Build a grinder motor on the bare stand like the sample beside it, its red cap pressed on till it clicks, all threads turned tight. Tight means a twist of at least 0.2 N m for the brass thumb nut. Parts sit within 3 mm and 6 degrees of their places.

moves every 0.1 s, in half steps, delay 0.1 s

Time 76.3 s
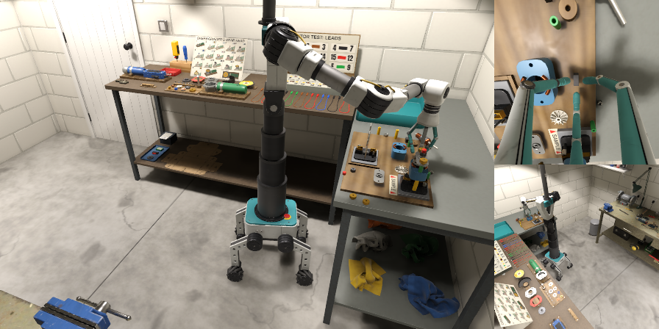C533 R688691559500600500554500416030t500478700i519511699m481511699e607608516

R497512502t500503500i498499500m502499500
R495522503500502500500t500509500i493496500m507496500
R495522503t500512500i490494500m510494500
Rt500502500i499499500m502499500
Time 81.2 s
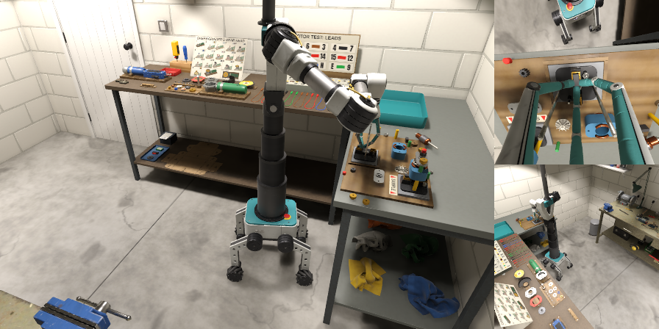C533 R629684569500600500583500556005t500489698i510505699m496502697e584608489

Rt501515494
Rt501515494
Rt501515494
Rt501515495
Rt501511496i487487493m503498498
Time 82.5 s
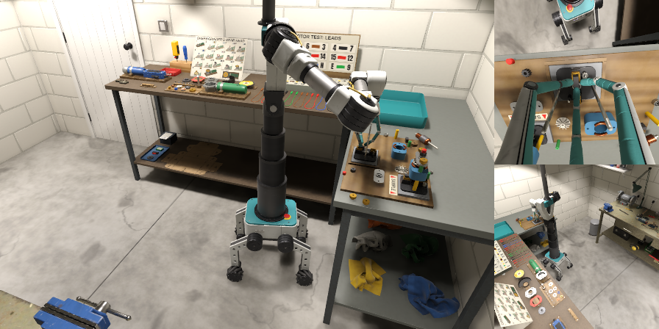C533 R628681569500600500583500556019t500483699i515509699m488506698e585606489

Rt500499501m496503502
Rm498501501
Ri500500501
R499498503
R499486503t500497500i503501500m497502500
R499468503
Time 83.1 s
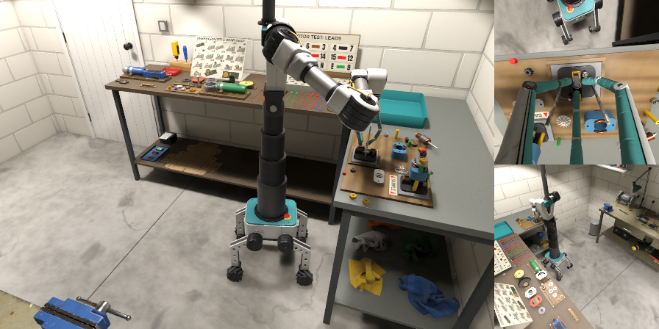C533 R628680569500600500583500556024t500481699i516509700m484509700e585606489

R499438503e505466490
R499408503t500499500i501501500e511452488
R503386505500496500500e519442492
R515378512500488500500e529438500
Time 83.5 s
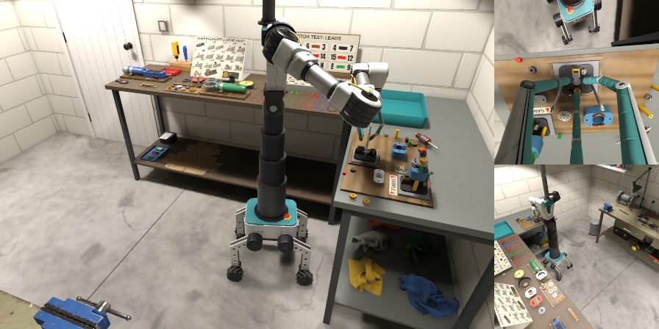C533 R629669569500600500583500556030t500478700i519511699m481511700e587599488

R542392525500468500500e545448521
R581418543500442500500e567458547
R612458558498420501500
R632500567498408501500
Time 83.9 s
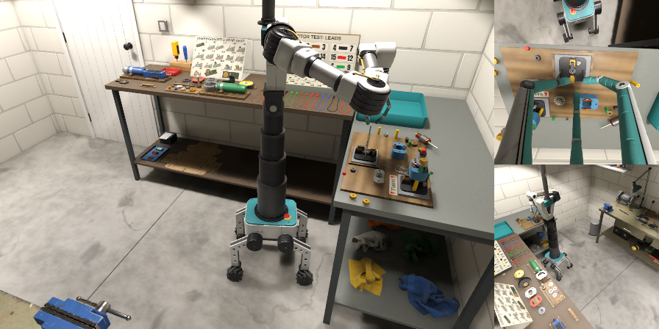C533 R637652573500600501569499573030t500478700i519511699m481511700e598591495

R637544571500402500500
R637582571502400499500
R636608569501400497500
R637622568501400497500
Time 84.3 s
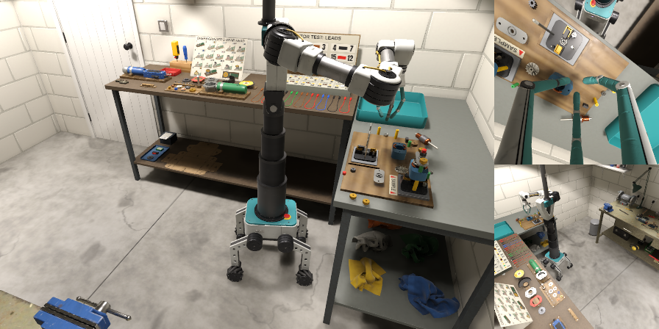C533 R660660585498600501518500598030t500478700i519511699m481511700e610594513

R637624568499400496500e553526633
R635622567499402496500
R621608562501410494500
R600588551501426494500
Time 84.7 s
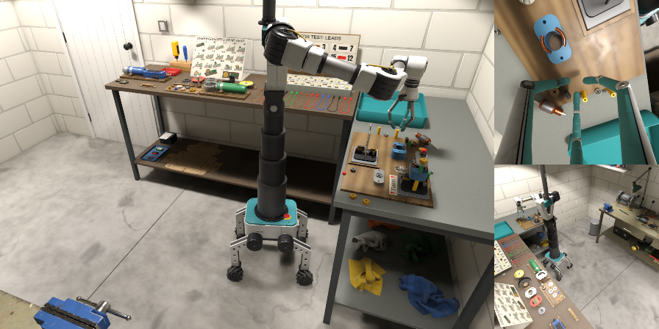C533 R684681597498600500462499592030t500478700i519511699m481511700e619598538

R571560535501446494500
R538532518499470496500
hold
hold
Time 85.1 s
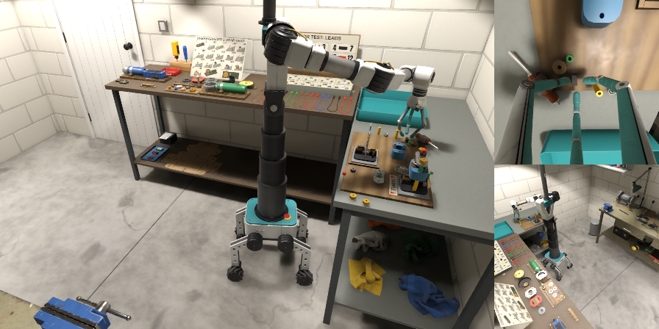C533 R696691603499600500436499577030t500478700i519511699m481511700e621600552

hold
R498498501
hold
hold
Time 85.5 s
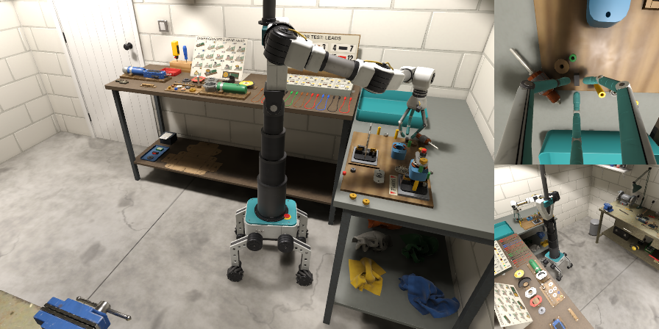C533 R696691603500600500436500577030t500478700i519511699m481511700e620600552

R498510504t500502500i499499500m502499500
R499522503t500508500i494496500m507496500
R497522502t500512500i490494500m511494500
R498512501t500506500i490495500m505497500
Rt500505500i496498500m505497500
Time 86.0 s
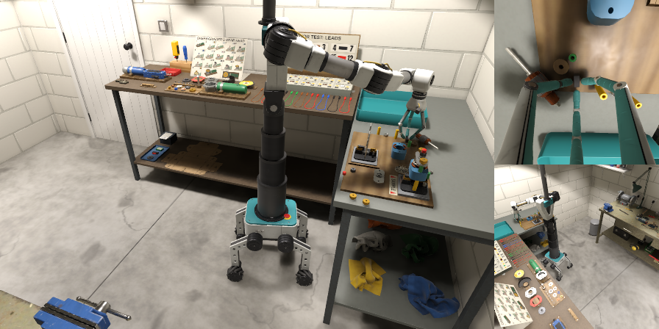C533 R696694603500600500436500577013t500487700i512507699m489506700e620602553

Rt500504498i497497498m504497498
Rt500511496i490492495m512493495
Rt500515494i483489492m517490492
Rt500511496i487490494m512493495
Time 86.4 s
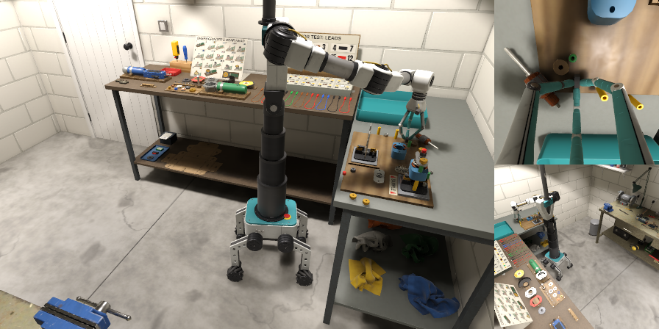C533 R696694603500600500436500577008t500489699i510507699m492505699e620602554

R497494502500498500500
R493478500500496500500m510494496
R484456494500488500500i487489494
R455424475500468500500e498466408
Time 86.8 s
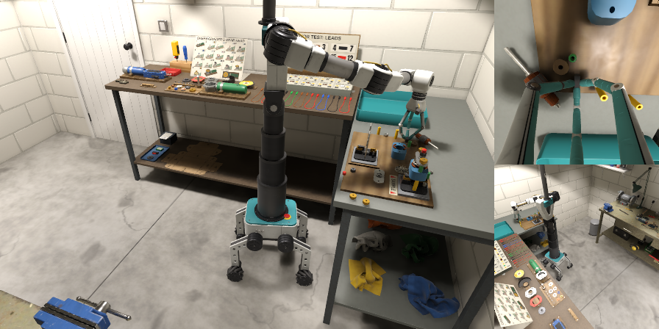C533 R696693603500600500435500576007t500490699i510507699m493504698e620601551

R423402455500446500500e490452368
R392384437500426500500t500511496i486488493
R374378427501414502500t500513495i484487492m513492494
R367376424501406502500t500514494i482485491m515491493
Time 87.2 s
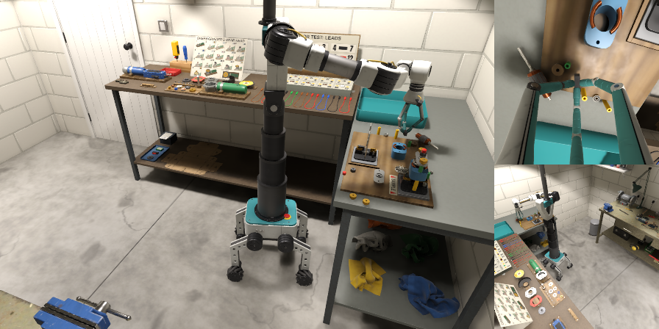C533 R683677595501600500414501551007t500490699i510506699m493504698e617592526

R366378423499404503500t500515495
R365398425499404503500t500515495
R365424425499404503500i482485491
R365462425499404503500
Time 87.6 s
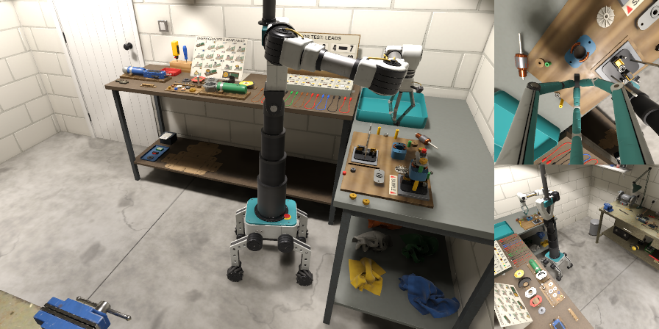C533 R664659583501600501400501505006t500490698i510506699m494504698e609585508

R368494426499406503500e414484401
R387538437498418504500
R413574451499438503500t500512495i485486492m511493495
R446602473499462503500t500510497i488487494m508495497
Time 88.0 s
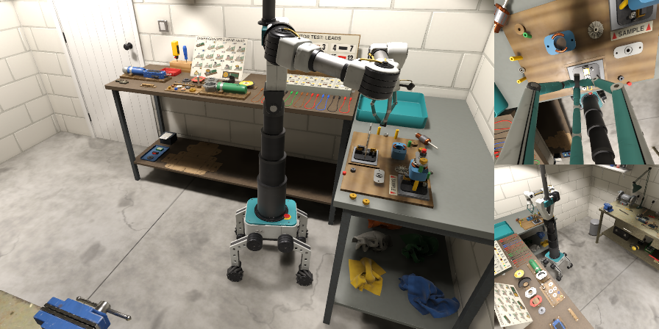C533 R640658568501600500414501449006t500490698i510506699m494504698e593583488

R473612489
R490600499
R498580504m507495497
R499548503
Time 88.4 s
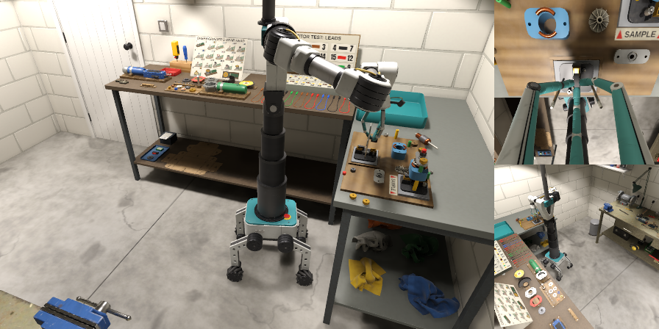C533 R636676566499600500421500439007t500489699i511505699m494504698e590592488

R499520503499500498500
hold
hold
Rt501512495i486488493m506496497
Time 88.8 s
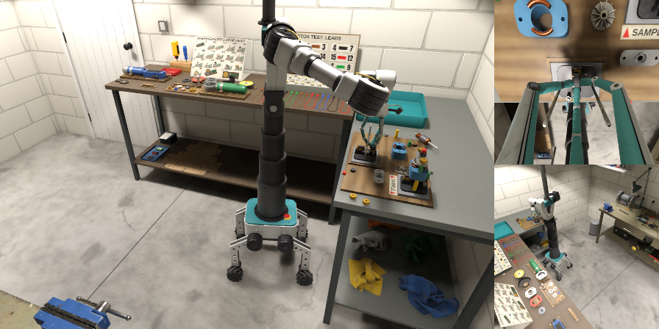C533 R636681566500600500421500439007t500489699i511505699m494504698e590593488

R498498501
hold
hold
R498498501
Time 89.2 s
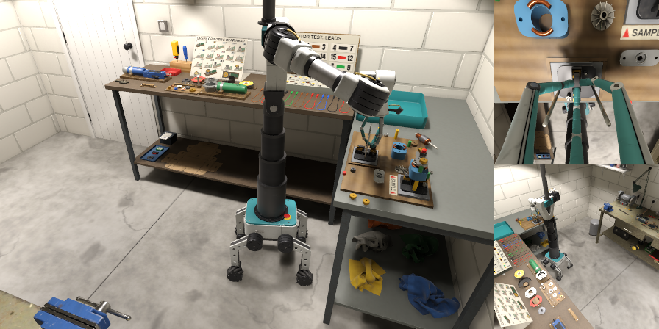C533 R636681566500600500421500439007t500489698i511505699m494504698e590593488

hold
Rt501512496m505496498
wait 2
R497502502500504500500
R496504505500508500500
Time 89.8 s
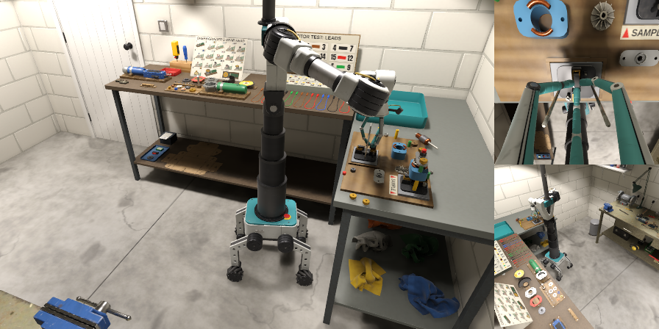C533 R636681566500600500421500439007t500489698i511505699m494504698e590593488

R496510505
R498514504
Rt501512496i485487492m504496498
R498506501
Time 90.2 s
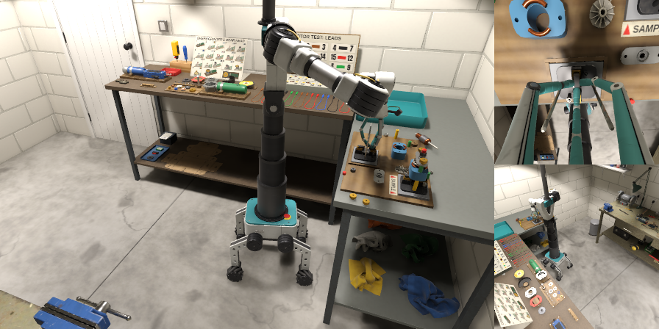C533 R636683566500600500419500442007t500489698i511505699m493504698e590595488

hold
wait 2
R501502502
R503506501
R504508499
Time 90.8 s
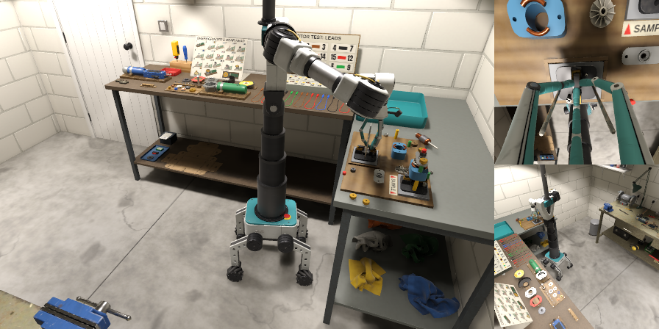C533 R636684566500600500419500442007t500489698i510506698m493504698e590595488

hold
R503500501
hold
hold
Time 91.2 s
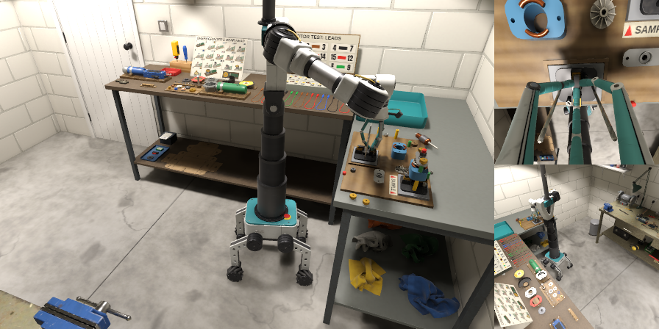C533 R636685565500600500419500442007t500489698i510506698m493504698e590595489

hold
Rt501510497i489489495
Rt500503499i496496498m502499499
R499496503t500499500i501500500m499500500
